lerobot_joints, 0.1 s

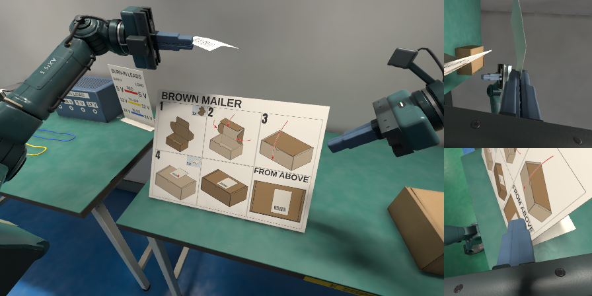R joints 67 36 -40 104 -83 87 -23, 462 -69 236, 8 70 -71, 100 -10 1, 0. L joints 69 60 -38 80 -36 68 24, 533 263 378, 29 -96 -5, -16 -10 98, 0. Torso joints 260. Base. Head 20 37. Camera 111 30 452, 75 27 -60, 34 -94 0
{"right_j1.pos": 67.5, "right_j2.pos": 35.8, "right_j3.pos": -39.9, "right_j4.pos": 103.6, "right_j5.pos": -82.6, "right_j6.pos": 87.2, "right_j7.pos": -22.9, "right_grip.pos": 0, "left_j1.pos": 69.2, "left_j2.pos": 59.6, "left_j3.pos": -37.7, "left_j4.pos": 80.0, "left_j5.pos": -36.2, "left_j6.pos": 68.5, "left_j7.pos": 24.4, "left_grip.pos": 0, "t1.pos": 260.1, "forward.pos": 0.0, "left.pos": 0.0, "turn_left.pos": 0.0, "pan.pos": 20.0, "tilt.pos": 37.0}

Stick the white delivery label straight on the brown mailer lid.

{"right_j1.pos": 67.5, "right_j2.pos": 35.9, "right_j3.pos": -39.9, "right_j4.pos": 103.6, "right_j5.pos": -82.6, "right_j6.pos": 87.2, "right_j7.pos": -22.9, "right_grip.pos": 0, "left_j1.pos": 69.3, "left_j2.pos": 59.6, "left_j3.pos": -37.7, "left_j4.pos": 80.1, "left_j5.pos": -36.2, "left_j6.pos": 68.4, "left_j7.pos": 24.4, "left_grip.pos": 0, "t1.pos": 260.1, "forward.pos": -1.3, "left.pos": -26.6, "turn_left.pos": -0.6, "pan.pos": 19.9, "tilt.pos": 37.0}
